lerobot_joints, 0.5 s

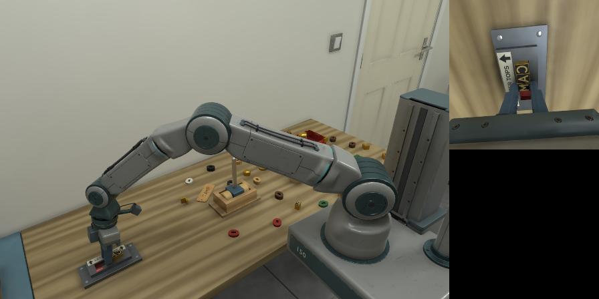R joints 39 63 2 66 7 44 -48, 611 -400 40, 18 1 -98, -7 100 0, 19. Torso joints 559. Base. Camera 632 358 769, -43 -75 -50, -86 51 -4
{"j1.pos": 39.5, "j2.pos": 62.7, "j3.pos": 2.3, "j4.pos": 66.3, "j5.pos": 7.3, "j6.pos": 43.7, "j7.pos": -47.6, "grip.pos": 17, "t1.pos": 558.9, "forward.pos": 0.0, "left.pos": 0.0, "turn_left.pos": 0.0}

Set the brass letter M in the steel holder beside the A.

{"j1.pos": 39.7, "j2.pos": 62.6, "j3.pos": 2.4, "j4.pos": 66.9, "j5.pos": 7.3, "j6.pos": 43.0, "j7.pos": -47.8, "grip.pos": 29, "t1.pos": 558.7, "forward.pos": 0.0, "left.pos": 0.0, "turn_left.pos": 0.0}
